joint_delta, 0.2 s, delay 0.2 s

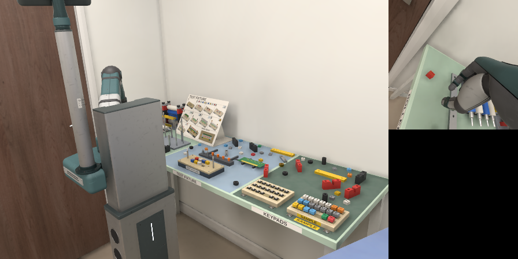R joints 34 54 73 16 -9, 657 -389 973, -5 -8 -100, 89 -45 -1, 8, tips 15 30 124, 16 64 125, 6 43 74. Torso joints 711. Base. Camera -1047 553 1518, 70 -65 -30, -69 -72 -6

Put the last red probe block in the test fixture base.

R468648266582505501t500500500i500500500m500500500 B500500500
